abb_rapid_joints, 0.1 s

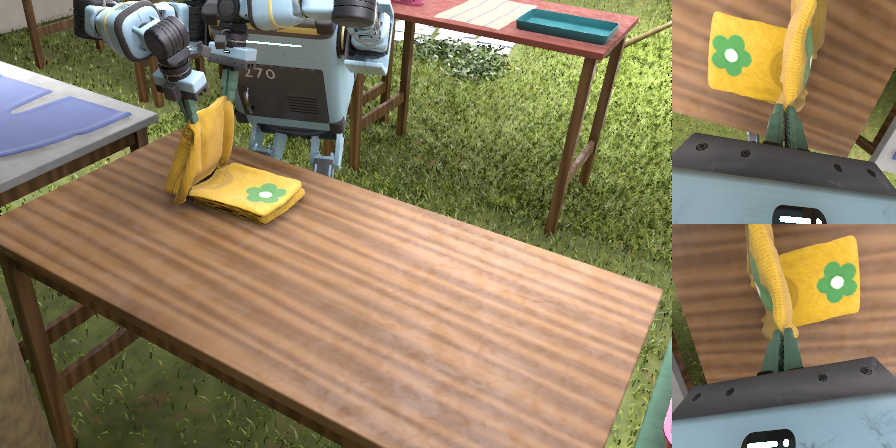R joints 134 26 -93 89 -62 97 -101, 485 -100 234, -25 7 -97, 26 96 0, 3. L joints 149 5 -92 117 -79 78 96, 342 -60 237, 25 -7 -97, -27 -96 0, 5. Torso joints 378. Base. Camera 1840 501 881, -83 -15 -54, -20 98 3
T_ROB_R: MoveAbsJ [134.2,26.4,-93.2,88.9,-61.7,96.7,-100.8], vmax, fine, tool0;
T_ROB_R: g_MoveTo 3.4;
T_ROB_L: MoveAbsJ [148.6,4.9,-92.4,117.1,-78.6,78.5,96.3], vmax, fine, tool0;
T_ROB_L: g_MoveTo 4.8;
Set_torso [377.8];
Set_base [0.0,0.0,0.0];

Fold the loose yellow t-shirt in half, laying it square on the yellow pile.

T_ROB_R: MoveAbsJ [134.0,26.0,-93.2,88.6,-61.8,96.7,-100.8], vmax, fine, tool0;
T_ROB_R: g_MoveTo 0.0;
T_ROB_L: MoveAbsJ [148.5,5.1,-92.5,117.3,-78.7,78.4,96.5], vmax, fine, tool0;
T_ROB_L: g_MoveTo 0.0;
Set_base [0.0,0.2,0.0];
